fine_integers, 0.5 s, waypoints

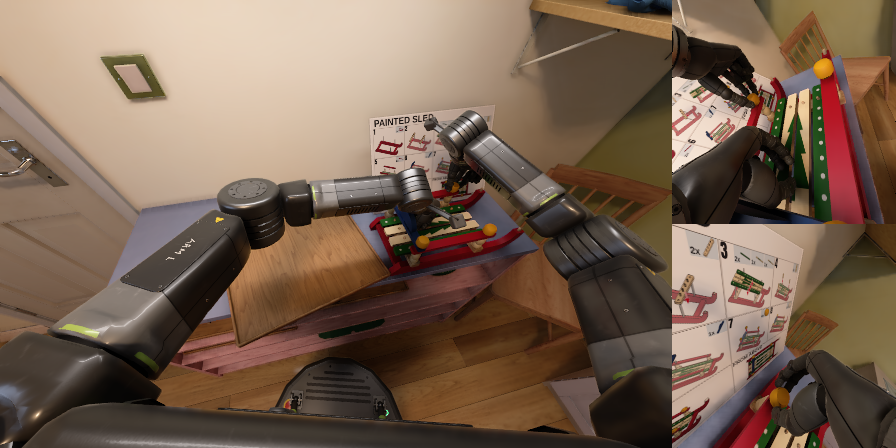R 618 -322 136, 0 0 -100, 54 -84 0, 24, tips 12 26 124, 25 65 126, 6 66 126, -10 41 57, -22 41 52. L 497 -212 79, 0 1 -100, -73 68 0, 16, tips 15 -32 124, 24 -62 125, 7 -63 125, -10 -40 66, -21 -39 60. Base. Head 3 49. Camera 87 3 581, 63 4 -78, 5 -100 0
61827,-32212,13596,-30142,-8758,30,2430,1203,2573,12441,2479,6453,12574,581,6553,12558,-987,4060,5744,-2223,4114,5193,49675,-21155,7882,-12520,28791,99,1598,1479,-3165,12396,2432,-6220,12524,661,-6307,12493,-959,-4022,6578,-2124,-3924,5963,0,0,0,523,8489

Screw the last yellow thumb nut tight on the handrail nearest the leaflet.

61788,-32277,13516,-21653,-22622,64,3401,1422,2232,12442,2428,7096,12574,579,7100,12557,-983,3939,6415,-2174,4003,5604,49591,-20863,6121,-12430,28827,40,2498,1779,-2166,12603,2359,-6215,12573,671,-6374,12514,-999,-4036,6523,-2089,-3902,5909,1,-28,-4,564,8489
